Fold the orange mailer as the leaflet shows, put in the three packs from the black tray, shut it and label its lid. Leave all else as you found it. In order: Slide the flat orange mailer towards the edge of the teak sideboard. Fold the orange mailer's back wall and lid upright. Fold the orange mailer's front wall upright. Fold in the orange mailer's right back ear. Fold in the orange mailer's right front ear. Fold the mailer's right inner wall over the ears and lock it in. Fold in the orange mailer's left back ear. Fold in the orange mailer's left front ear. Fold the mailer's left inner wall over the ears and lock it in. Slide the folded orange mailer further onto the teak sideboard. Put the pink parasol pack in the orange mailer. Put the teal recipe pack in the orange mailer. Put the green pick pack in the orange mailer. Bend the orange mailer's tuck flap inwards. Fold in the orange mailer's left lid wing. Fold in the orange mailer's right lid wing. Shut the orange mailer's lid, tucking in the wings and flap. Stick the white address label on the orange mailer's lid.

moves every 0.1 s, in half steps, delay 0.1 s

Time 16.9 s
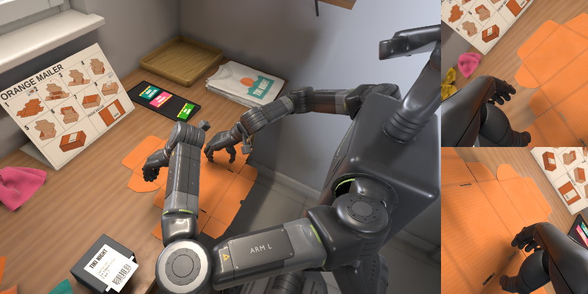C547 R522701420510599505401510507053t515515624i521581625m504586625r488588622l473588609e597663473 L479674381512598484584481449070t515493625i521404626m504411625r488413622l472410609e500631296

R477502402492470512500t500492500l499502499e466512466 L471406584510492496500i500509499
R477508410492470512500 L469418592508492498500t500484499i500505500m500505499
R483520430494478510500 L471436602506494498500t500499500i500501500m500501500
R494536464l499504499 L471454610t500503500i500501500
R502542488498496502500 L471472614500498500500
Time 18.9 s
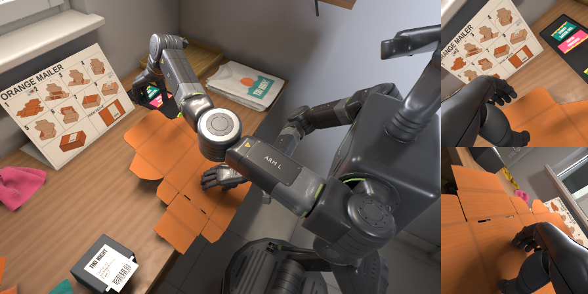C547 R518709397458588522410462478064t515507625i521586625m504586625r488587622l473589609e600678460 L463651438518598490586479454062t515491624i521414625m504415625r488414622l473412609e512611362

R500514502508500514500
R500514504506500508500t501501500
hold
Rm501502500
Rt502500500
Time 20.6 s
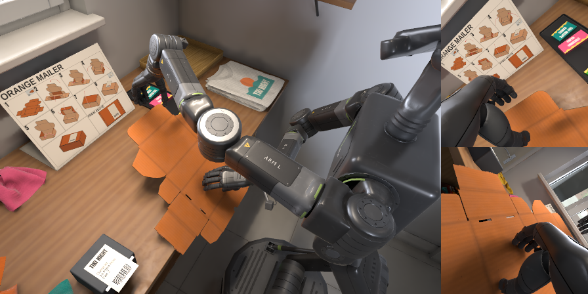C547 R518710396451583526413456476065t515507624i521587625m504587625r488587622l473589609e603681459 L463651438518598490586479454062t515491624i521414625m504415625r488414622l473412609e512611362

R500500500
Rt502501500 L502498498
R502498498500500500500
hold
Rt501501500
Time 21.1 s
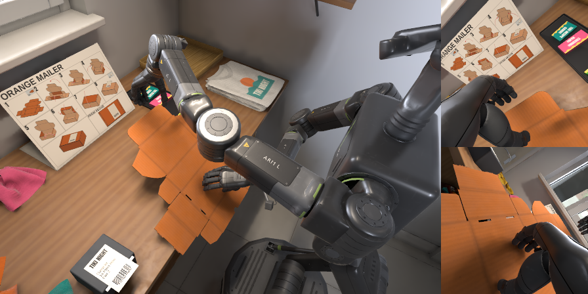C547 R518710396451583526413457475066t516506624i521587625m504587625r488587622l473589609e603681458 L462651438518598490586479454062t515491624i521414625m504415625r488414622l473412609e511611362

Rt500501501
Rt500500501i500502500m500502500r500501500l500502499 L502500498
Rt499499500r500502500 L498518500
Rt499499500 L494542502e502512506
Rl500500501 L492558504
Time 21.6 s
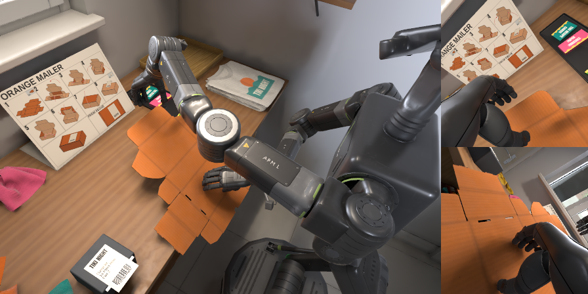C547 R518709396451583526413456476067t516506625i521588625m504588625r488589622l472590608e603680458 L462654438518598490586479454062t515491624i521414625m504415625r488414622l473412609e512612363

Rt499499500l500501500 L492558504
Rt498499500 L502550500
L512536492
L520520488
Rt498499499 L524510486
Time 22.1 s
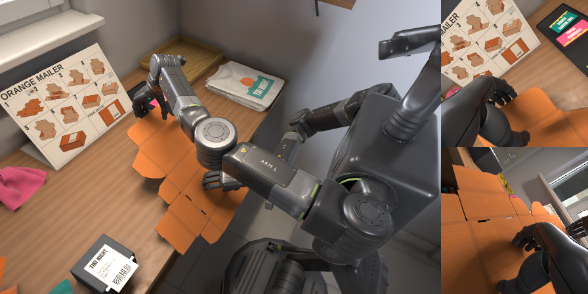C547 R518709396451583526413456476068t516505625i521588625m504588625r487589622l472591608e603681458 L462666439518598490586479454062t515491624i521414625m504415625r488414622l473412609e511618362

R498506502498500496500l500499500 L524500486
R496512508494502490500 L520492488
R494514510490502482500t500501500 L518484490l500499500
R492514512488502474500 L518482490
R490514512486502468500t501501501 L520482490502500500500l499501500
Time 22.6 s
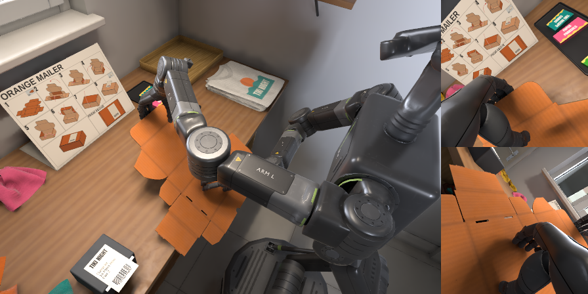C547 R518710396458588522410462478069t514504624i521589625m504589625r488589622l472590608e602680459 L467665436518598490586480454062t515491624i521413625m504415625r488414622l472409609e507619355

R490516512484502466500t502501501m499500501 L522484488502500502500i500502500
R492516512484502466500e478476512 L526488486502500504500
R492518510486502468500e478476510 L528490484504500506500i500502500l500502500
R492520510486502468500e478478508 L532492482504500506500
R494522510484502466500 L534492482504500504500l499500499
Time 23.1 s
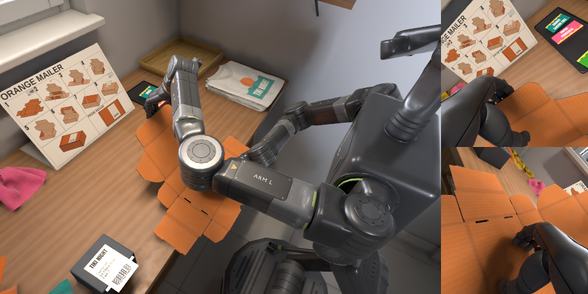C547 R517710397482598509403484482069t514504624i521589625m504589624r488589622l472590608e596674462 L473661432513599493587485453062t515491624i521415625m504415625r488414622l473412610e503618348

R496522510484502466500t503501500m499500502 L536494482502500504500i500499500l499500499
R496524510486502466500 L538494482502500506500i500499500l499498498
R500524508490502476500t503502500 L546486475504500506500l499497498e490492468
L558474469506500508500l499495497e490482464
R508524504500502492500t499500500 L568468463506500510500l499495497
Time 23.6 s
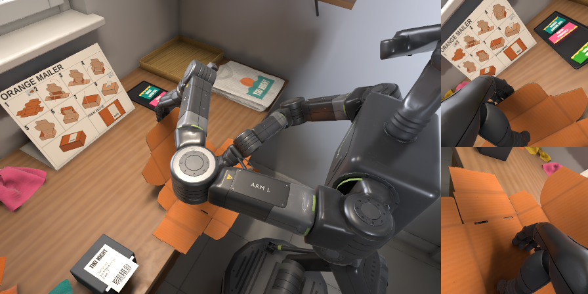C547 R515710397502600496402502482067t516505624i521588625m504587624r488589622l472590608e590669462 L483659427508600496588491453062t515491624i521414625m504414626r488414622l472413610e500617339

Rm499503503 L572472461506500512500l499495497
L572478461506502514500l498493497
Rm498504503 L572484461508504514500i500501500l499497499
Ri500502500 L572490459508508514500l500499500e494494468
L571494455508514514500e494494464
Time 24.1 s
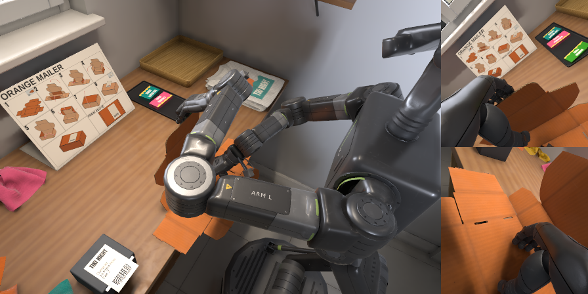C547 R515710397502600497402501483067t515505624i521588625m504587624r488589622l472590608e591669462 L500653418496600503587505451063t515491624i521414625m504414625r488414622l472410609e498615330

Ri500501500m499505503 L571498453504518508500e496498468
Rm499505504 L569498457500518500500e496498472
Ri500499500 L558502463496516496500l500501500
Rm499506503 L542504473496512496500i500502501
L510502494498504498500l501502500
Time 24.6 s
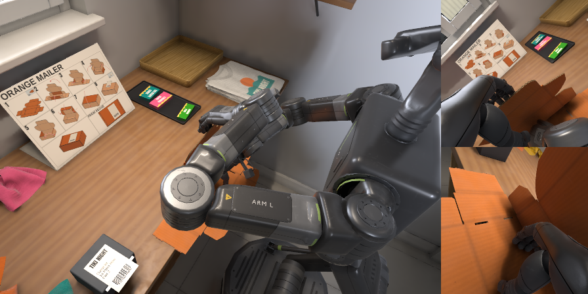C547 R515710397501600497402501483068t515505624i521589625m504587625r488589622l472590608e591670463 L516653408492599506580511440062t515491624i521414625m504414626r488414622l472410609e497614323

L476498516500494500500
Rm500506503 L440498541500486498500
Rm500506503 L413500557498478496500i501502500
Rm500507503 L397504563494478490500i501502499e504498536
L393510565490482484500e507498544
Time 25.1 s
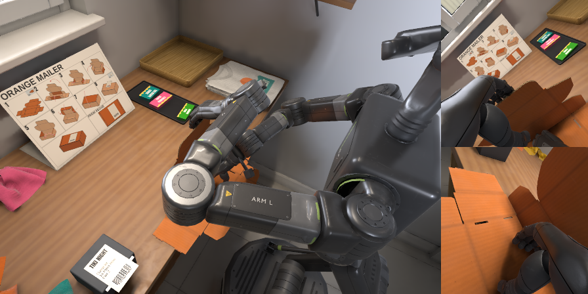C547 R516710397501600497401501483068t515505624i521589625m504587625r488589622l472590608e591670463 L506653414494600504585508447062t515491624i521415626m504415626r488414622l473412609e497615326

L395520561488490480500e509506546
L399532557490496480500e511514550
Rm499508502 L401544553492500482500i499499500e515520556
L405556549494500486500e519526562
Rm499509502 L432542535496500492500e517518546
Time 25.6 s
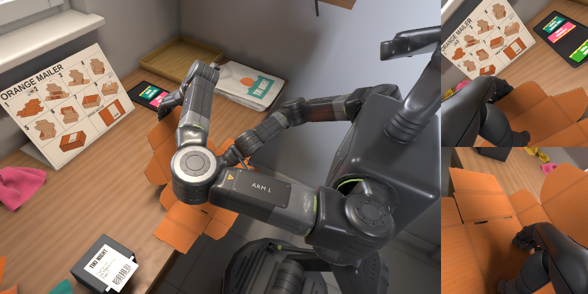C547 R516710397501600497401501483068t515505624i521589625m504588625r488589622l472590608e591670463 L481661428510599494587488453061t515491624i521416625m504415626r488414622l473411609e500617339

L468522514
hold
hold
hold
Rm499509502
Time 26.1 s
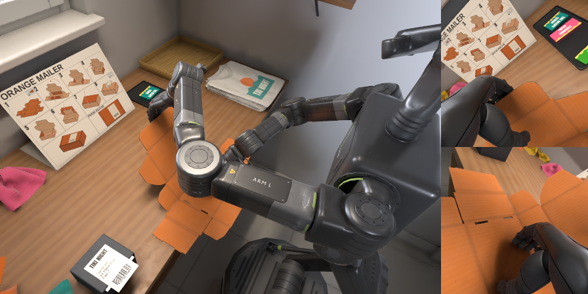C547 R516710397501600497401501483068t515505624i521589625m504588625r488589622l472590608e591670463 L475665431513599493587486453062t515491624i521415625m504415626r488414622l473411609e502619345

hold
Rm499510503 L498500504
Rm499510503
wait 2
R506504506
R508486510
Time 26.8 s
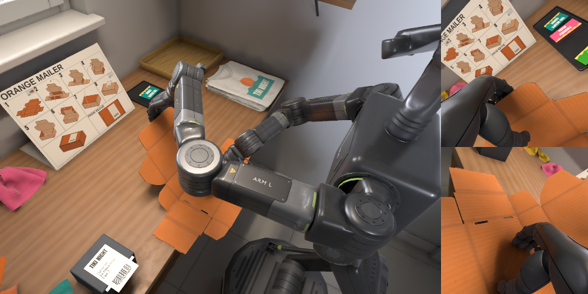C547 R516710397501600497401501483068t515505624i521589625m504588625r488589622l472590608e591670463 L475665432512599493587486453062t515491624i521415625m504415626r488414622l473411609e502619345

R514474534500508492500
R527468558500514498500m500501500
R543476587502522500500m501493498
R553486603504528502500m501492498 L506496498500500500500
R557492613504530502500m500494498e587478561
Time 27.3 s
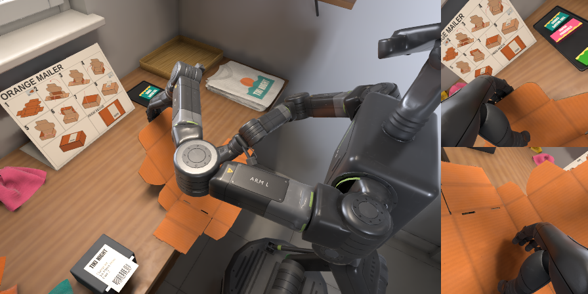C547 R521705409504600497400504492072t515505624i521589625m504595627r488589622l472590608e597667470 L474665432513599493587486453062t515491624i521415625m504415626r488414622l473411609e502619345

R555494615502528502500e591472559
R551494615502528504500e593468551
R553496613504530502500e593464543
R551502603504528502500
R543512587504522502500
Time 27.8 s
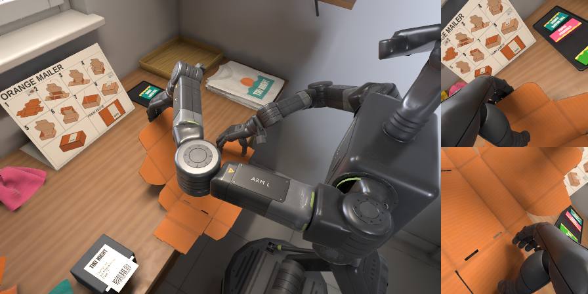C547 R534704438501600499402501518069t515505624i521589625m504589625r488589622l472590608e621660483 L475665432513599493587485453062t515491624i521415625m504415626r488414622l473411609e502619345

R527528552502514502500
R510538522
R500536500
R498524496
R502518496
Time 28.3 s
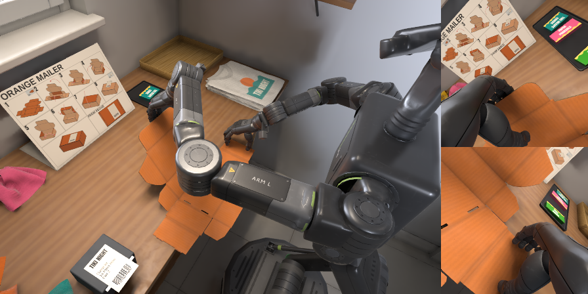C547 R540710451499600500404499529069t515504624i521589625m504588625r488589622l472590608e632658485 L475665432513599493587485453062t515491624i521415625m504415626r488414622l473411609e502619345

R504522496
R504524496t501502500m501502501 L500498500
Rt501503500
hold
Rt501504501m501503501
hold
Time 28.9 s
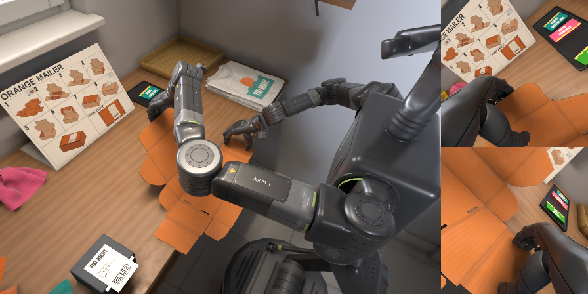C547 R540710451499600500404499529070t514503624i521588625m503587625r488589622l472590608e631658485 L475665432513599493587485453062t515491624i521415625m504415626r488414622l473411609e502619345

Rt501505501 L518488488502500502500
R504522496 L554468469504500506500
Rt502506501i501501500m501503502 L583456455506502512500e481478442
R506520496m501503502 L597454447508502514500l500501501e483476440
Rt502507501 L597462443508502516500e487480446
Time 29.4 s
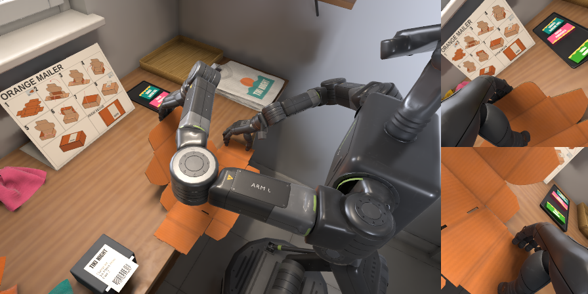C547 R539710451499600500404499529071t514503624i521588625m504589625r488589622l472590608e631658485 L486659426506600496587493452062t515491624i521415625m504415626r488414622l473411609e500617338

Rt502507501 L597470441510506518500l500502501e491486454
Ri499500500 L599482439510512518500l499501500e493492458
Rt502505500i499499500 L599492437508518512500l499501500e496496462
Rt501509500i499496500m500498500 L597500437502522504500l499498499e496498466
Rt501516500i500492500m500496500 L595506437498526498500l500497499e498500470
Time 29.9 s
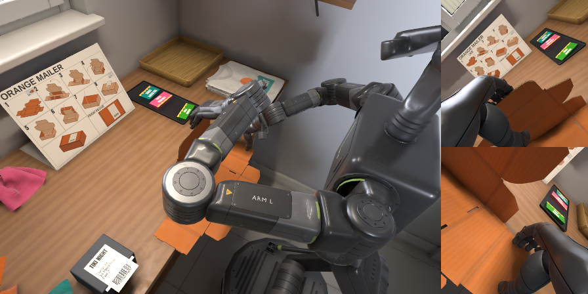C547 R540710451499600500404499529070t514504624i521588625m504590625r488589622l472590608e631658485 L511653411492600505582509444062t515491624i521414625m504415626r488414622l473415610e497614326

Rt502519499i500492500m500494499 L585512441494528494500e500504476
Rt502515500i500497500m500495500 L569516449488530488500e500502476
Rt501510500i500500501m500497500 L548516461480532482500i500501501l499497499e500504478
R502522500t501504500i500501500 L524510476472536478500
Rt501501500i500502500m500501500 L510506486468538474500i500502500
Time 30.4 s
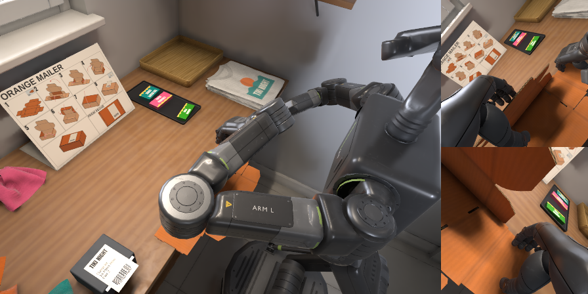C547 R540710450499600500404499529060t514510624i520584625m504586625r488589622l472590608e631658485 L529656399499600499568500427063t515492624i521413625m504415626r488414622l473414610e497614319

Rt501500500 L502504490466540474500
Rt501499500i501503500 L502508490472544480500i500502500
Rm500502500 L504510488480548488500
Rt501499501 L502512486488552494500
Rt501499501m500502501 L500514486492556498500i501502500
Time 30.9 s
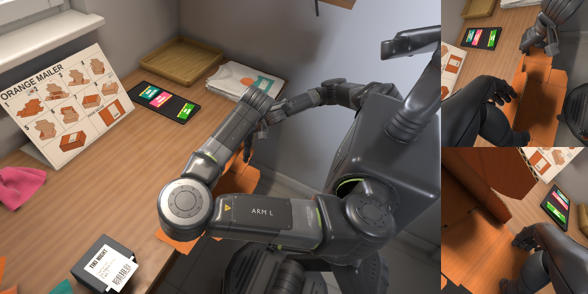C547 R540710451499600500404499529061t514508624i521583625m504586625r488589622l472590608e631658485 L532658394510595472535470411062t515492624i521414626m504415626r488414622l473414610e497615318

Ri500505501 L498516488498558498500
Rt501498500i500505500 L492520488504556496500
L486524488510554492500i500501500
L478528490514554488500
L470534494514550488500
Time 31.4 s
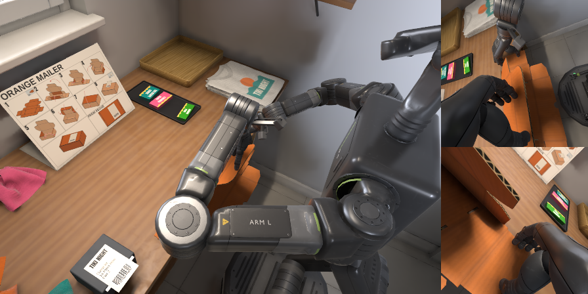C547 R540710451499600500404499529064t514508624i521587625m504587625r488589622l472590608e631658485 L530663391498596471484471406061t515492624i522416626m504415626r488414622l473414610e497621312

L460546496514542488500e508538464
L446560503512534488500i499500500
L432574509512524488500i499499500
L430582513508516492500
L436580515
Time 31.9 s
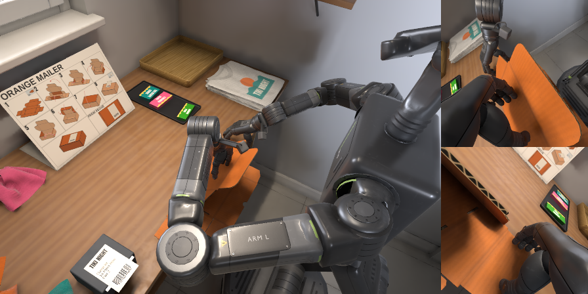C547 R539710451499600500404499529065t514507624i521588625m504586625r488589622l472590608e631658485 L517677392502598482453485413062t515492624i520415626m504415626r488414622l473414610e499632304

L454562515502502502500
L478530508i501499499
L494508502
hold
hold
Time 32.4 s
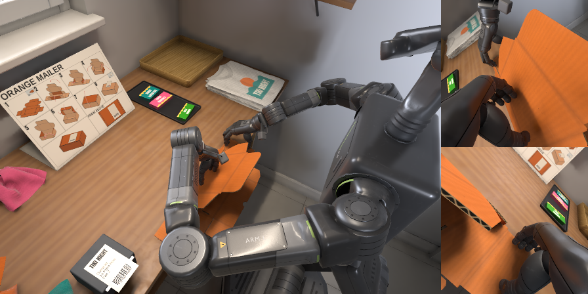C547 R539710451499600500404499529065t514507624i521588625m504586625r488589622l472590608e631658485 L510687394502599483452486414062t515492624i521415625m504415626r488414622l473414610e500639306

Li500500501
hold
L502498502
hold
Li501499500
L500500500
hold
Ll499497499
L492514504
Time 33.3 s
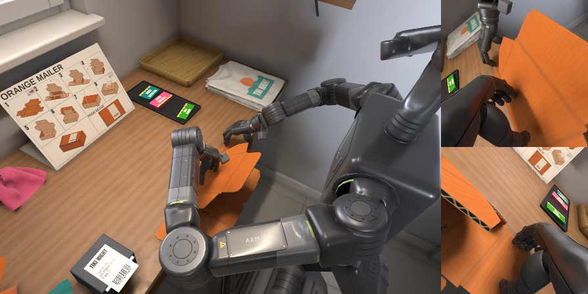C547 R539710451499600500404499529065t514507624i521588625m504586625r488589622l472590608e631658485 L510687394501599483452486414062t515492624i521415625m504415626r488414622l473413610e500639306

L476538510502500504500
L468554514502502506500
L470552514504500508500
L480544512504500510500
L490532506504500510500
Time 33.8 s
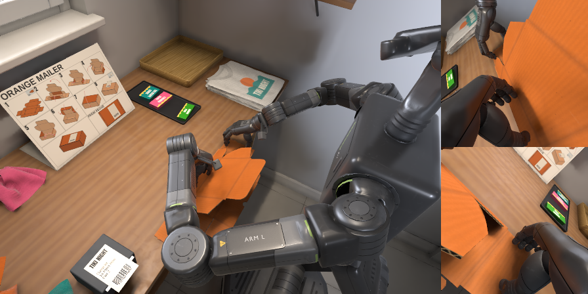C547 R539710451499600500404499529065t514507624i521588625m504586625r488589622l472590608e631658485 L504697397497599486452486413062t515492624i522414625m504415626r488414622l473413610e501642308

L490510494e500496492
L480484478498502498500e496482484
L468464466
L458454461500500500500
L449454457502500504500
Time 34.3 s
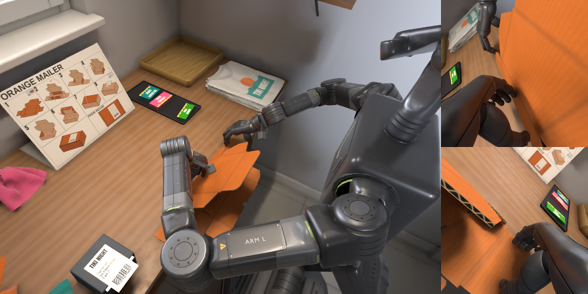C547 R539710451499600500404499529065t514507624i521588625m504586625r488589622l472590608e631659485 L499695393496599487452486413063t515492624i521413625m504415626r488414622l473413610e501641305

L445460455502500506500i500502500
L443468457502500508500
L439474459504500508500
L438480461504500508500
L440484463502498506500
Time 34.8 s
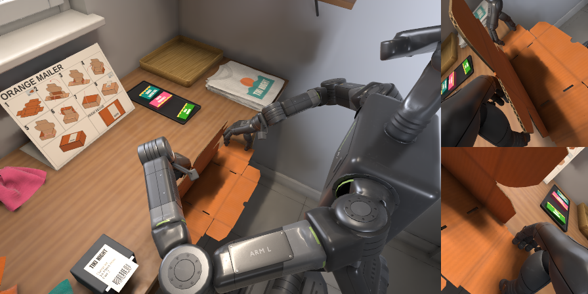C547 R539710451499600500404499529065t514507624i521588625m504586625r488589622l472590608e631659485 L484686382490599490453486413062t515492624i521414625m504415626r488414622l473413610e501636296

L446488463502496506500
L450494463504494508500e506488474
L447496453504492506500
L445498443504486500500
L445500435504482494500
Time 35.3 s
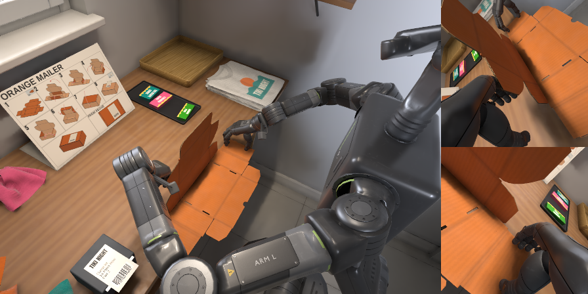C547 R539710451499600500404499529065t514507624i521588625m504586625r488589622l472590608e631658485 L470684371485599492458487410062t515492624i521415625m504415626r488414622l473413610e503634289

L447500431504482492500
L459500444504486494500
L480500472502492498500
R506510498
R506492498
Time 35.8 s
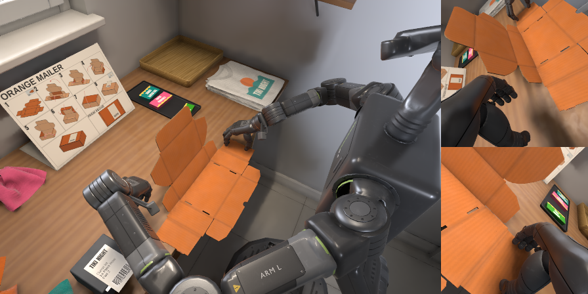C547 R539710451499600500404499529065t514507624i521588625m504586625r488589622l472590608e631658485 L461684358491599494469492405062t515492624i521415625m504415626r488414622l473413610e505634282

R490464496500488500500
R464432490500468500500t500498500l501499501
R444412485500452500500
R438410483500446500500l500500501e442454517
R450426487500456502500l499501500e450460513
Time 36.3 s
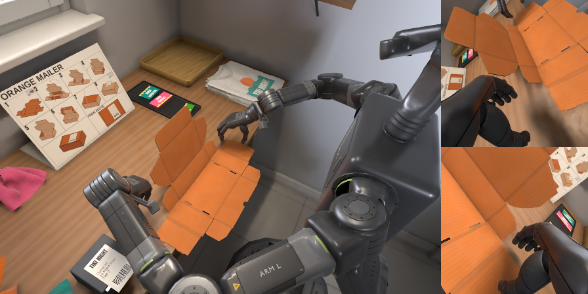C547 R534700449500600500401500511068t515506624i521588625m504588626r488589622l473590609e626654487 L461684359490599494469491405062t515492624i521415625m504415626r488414622l473413610e505634282

R476462492500478502500
Rl500501500
R504498500
hold
hold
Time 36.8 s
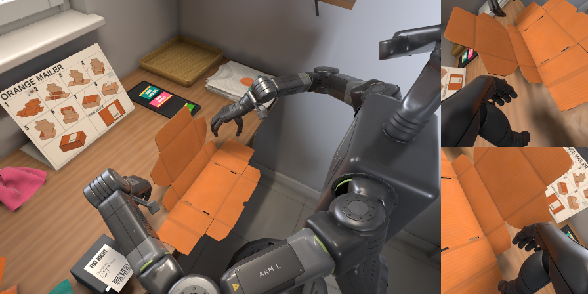C547 R527690447499600500400499491068t515505624i521588625m504588626r488589622l472591609e619649489 L461684359490599494469491405062t515492624i521415625m504415626r488414622l473413610e505634282

hold
R500500500
hold
R502500500
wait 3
B496502500
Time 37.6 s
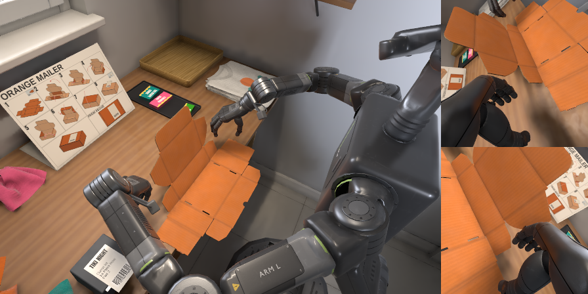C547 R527690447499600500400499491068t515505624i521588625m504588626r488589622l472591609e619649489 L461684359490599494469491405062t515492624i521415625m504415626r488414622l473413610e505634282

B485507500
B471513501
B458518501
B452521501
B453521501
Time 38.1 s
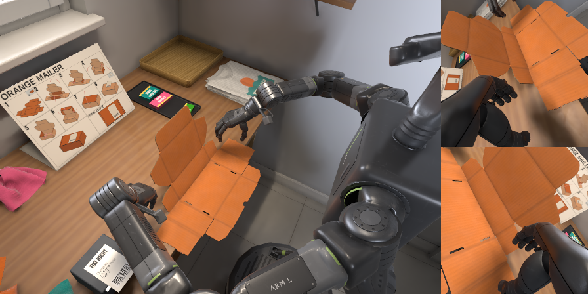C547 R533691439499600500400499491068t515505624i521588625m504588626r488589622l472591609e627649480 L467685350491599493469491405062t515492624i521415625m504415626r488414622l473413610e513634272

B462517501
B476510501
hold
hold
hold
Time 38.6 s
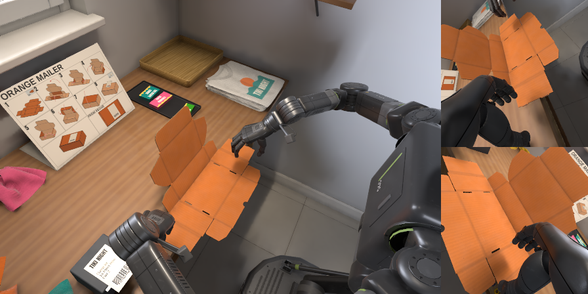C547 R545690422499600501400499491068t515505624i521588625m504588626r488589622l472591609e637649466 L480684333490599494469492405062t515492624i521415625m504415626r488414622l473413610e524634259

hold
hold
hold
hold
hold
